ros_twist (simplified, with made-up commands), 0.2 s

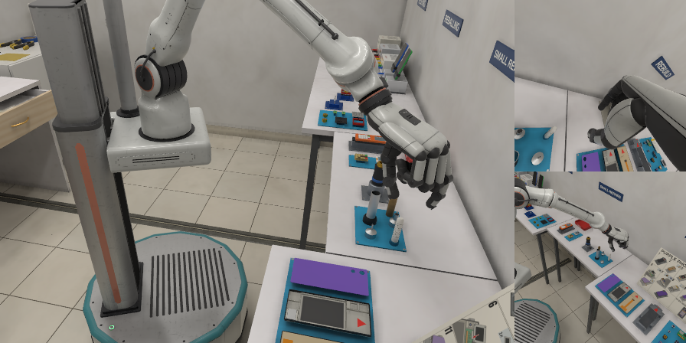R 550 -549 197, 6 -17 -98, 60 -78 17, 33, tips 21 29 177, 21 104 178, 9 62 106, -14 57 94, -30 56 85. Camera 97 -1083 621, 20 83 -52, 98 -21 3

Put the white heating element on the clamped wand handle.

twist: {linear: {x: 0.099, y: 0.128, z: -0.041}, angular: {x: 0.43, y: 0.14, z: -0.05}}
gripper: {position: 0.033}
thumb: {thumb_x: 0.000, thumb_y: 0.000, thumb_z: 0.000}
index: {index_x: 0.000, index_y: 0.000, index_z: 0.000}
middle: {middle_x: 0.000, middle_y: 0.000, middle_z: 0.000}
ring: {ring_x: 0.000, ring_y: 0.000, ring_z: 0.000}
little: {little_x: 0.000, little_y: 0.000, little_z: 0.000}
